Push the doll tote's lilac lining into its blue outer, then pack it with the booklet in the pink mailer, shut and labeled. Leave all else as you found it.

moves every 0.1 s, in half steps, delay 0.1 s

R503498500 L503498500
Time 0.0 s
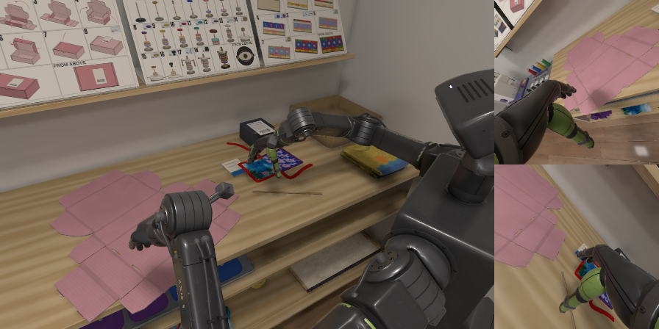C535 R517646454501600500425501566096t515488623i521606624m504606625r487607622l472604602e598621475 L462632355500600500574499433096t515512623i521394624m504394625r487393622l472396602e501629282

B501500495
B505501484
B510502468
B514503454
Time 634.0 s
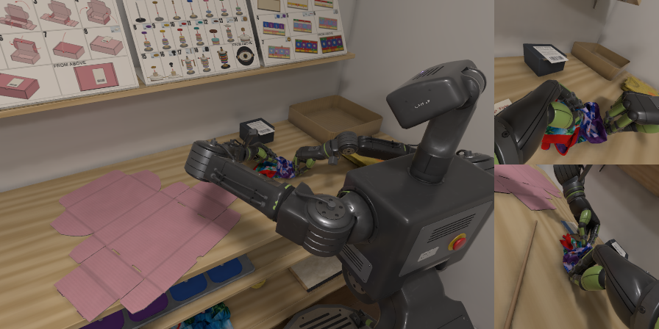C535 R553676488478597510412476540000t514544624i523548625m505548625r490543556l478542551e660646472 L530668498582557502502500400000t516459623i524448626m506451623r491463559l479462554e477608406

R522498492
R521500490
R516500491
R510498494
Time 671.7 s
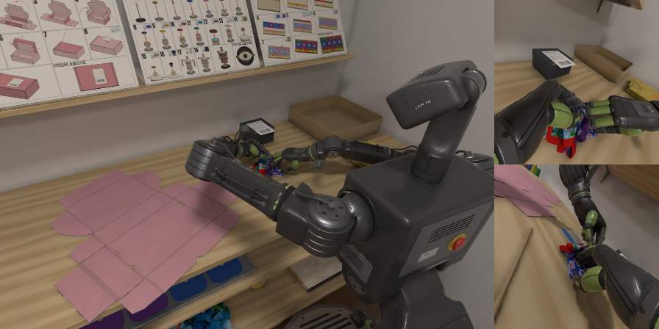C535 R538679492468594512412466533028t513550620i521594626m504591625r488596622l479538555e651651472 L523666500582557502502500400000t516459623i524448626m506451623r491463559l479462554e478608407

R500506497501498504500 L504498499
hold
R500506497500500500500
hold
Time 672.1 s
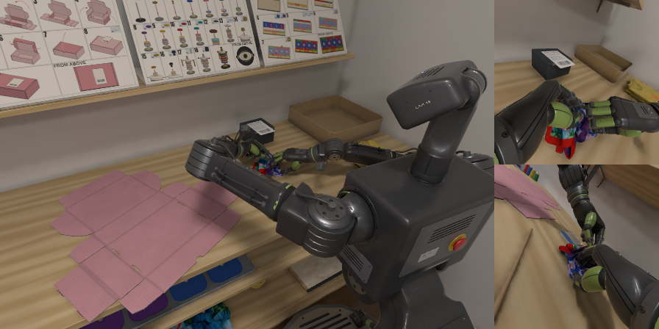C535 R538679492465593513413462533028t513550620i521594626m504591625r488596622l479538555e652652471 L523666500582557502502500400000t516459623i524448626m506451623r491463559l479462554e478608407

Ri500504500
R499506498
hold
Ri500503500m500512500r500506500
hold
Ri500504499m500512499r500505500
Ri500506499m500512499r500505500
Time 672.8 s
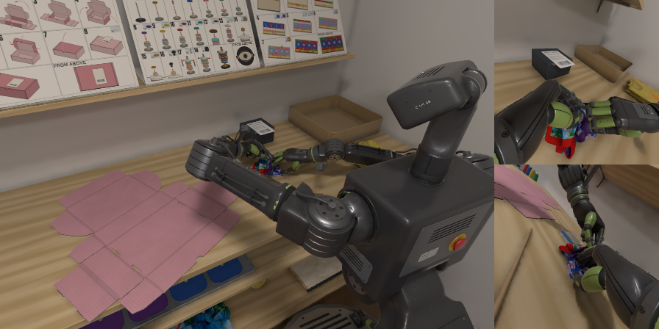C535 R538679492465593513413462533028t513550619i521594627m504593626r488601622l479538555e651652471 L523666500582557502502500400000t516459623i524448626m506451623r491463559l479462554e478608407

Ri500505499r500505499 L503498497
Rr500505499
Ri500505499
Rm500511499
hold
Ri500506499m500511499
hold
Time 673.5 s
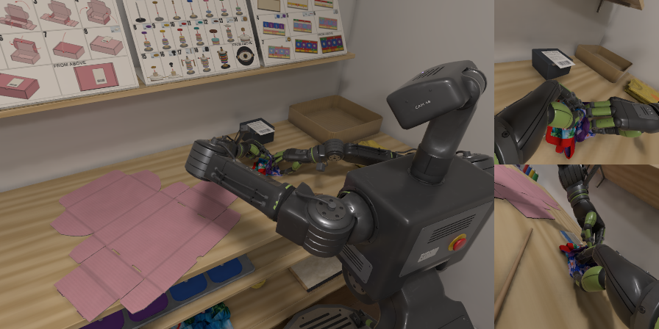C535 R538679492465593513413462533030t513551619i521597627m504595626r488605622l479538555e652652471 L523666500582557502503500400000t516459623i524448626m506451623r491463559l479462554e478608407

Ri500507498m500511499
Rt499486505i500509497m500511499
hold
Ri500505499
Ri500502500
Ri500504499
